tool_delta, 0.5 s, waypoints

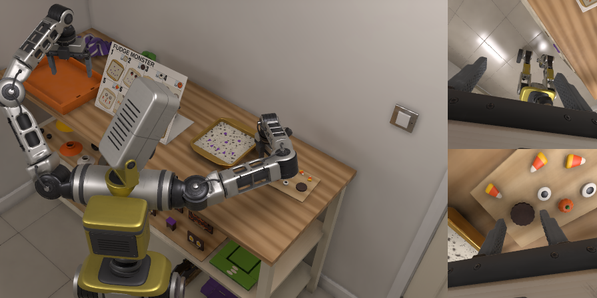R 225 1430 1469, 5 100 3, 53 0 -85, 56. L -472 1023 1456, 0 100 0, 100 0 -7, 110. Base. Camera 1477, 3 68 73, 100 -4 0

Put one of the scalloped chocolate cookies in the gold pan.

R499500522500500500500 L500500500 B500500500
